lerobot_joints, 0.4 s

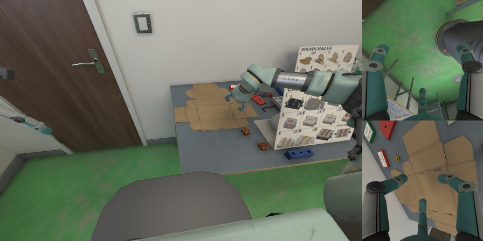R joints 98 55 -108 99 -140 82 83, 599 -386 112, 45 -21 -87, -47 77 -43, 71, tips 0 -44 147, 38 22 146, -38 22 146. L joints -6 127 15 117 -83 95 -88, 347 382 302, 0 0 -100, 0 -100 0, 142, tips 0 82 147, 71 -41 147, -71 -41 147. Torso joints 327. Base. Head -8 48. Camera 103 -11 560, 66 -9 -74, -14 -99 0
{"right_j1.pos": 98.5, "right_j2.pos": 55.1, "right_j3.pos": -108.5, "right_j4.pos": 99.5, "right_j5.pos": -140.2, "right_j6.pos": 81.7, "right_j7.pos": 83.5, "right_grip.pos": 50, "right_thumb_x.pos": 0.0, "right_thumb_y.pos": -44.2, "right_thumb_z.pos": 146.8, "right_index_x.pos": 37.6, "right_index_y.pos": 21.7, "right_index_z.pos": 146.3, "right_middle_x.pos": -37.6, "right_middle_y.pos": 22.1, "right_middle_z.pos": 146.2, "left_j1.pos": -6.2, "left_j2.pos": 126.9, "left_j3.pos": 15.4, "left_j4.pos": 117.3, "left_j5.pos": -82.7, "left_j6.pos": 95.3, "left_j7.pos": -87.6, "left_grip.pos": 100, "left_thumb_x.pos": 0.0, "left_thumb_y.pos": 82.0, "left_thumb_z.pos": 146.6, "left_index_x.pos": 71.1, "left_index_y.pos": -41.1, "left_index_z.pos": 146.5, "left_middle_x.pos": -71.1, "left_middle_y.pos": -41.0, "left_middle_z.pos": 146.5, "t1.pos": 326.6, "forward.pos": 0.0, "left.pos": 0.0, "turn_left.pos": 0.0, "pan.pos": -8.0, "tilt.pos": 47.9}

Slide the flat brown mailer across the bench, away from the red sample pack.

{"right_j1.pos": 90.1, "right_j2.pos": 42.7, "right_j3.pos": -102.2, "right_j4.pos": 62.2, "right_j5.pos": -133.1, "right_j6.pos": 68.9, "right_j7.pos": 74.5, "right_grip.pos": 50, "right_thumb_x.pos": 0.0, "right_thumb_y.pos": -44.4, "right_thumb_z.pos": 146.8, "right_index_x.pos": 37.8, "right_index_y.pos": 21.7, "right_index_z.pos": 146.3, "right_middle_x.pos": -38.1, "right_middle_y.pos": 22.5, "right_middle_z.pos": 146.1, "left_j1.pos": -6.2, "left_j2.pos": 126.9, "left_j3.pos": 15.4, "left_j4.pos": 117.4, "left_j5.pos": -82.7, "left_j6.pos": 95.3, "left_j7.pos": -87.6, "left_grip.pos": 100, "left_thumb_x.pos": 0.0, "left_thumb_y.pos": 82.0, "left_thumb_z.pos": 146.6, "left_index_x.pos": 71.1, "left_index_y.pos": -41.1, "left_index_z.pos": 146.5, "left_middle_x.pos": -71.1, "left_middle_y.pos": -41.0, "left_middle_z.pos": 146.5, "t1.pos": 326.7, "forward.pos": 0.0, "left.pos": 0.1, "turn_left.pos": 0.0, "pan.pos": -8.0, "tilt.pos": 47.9}
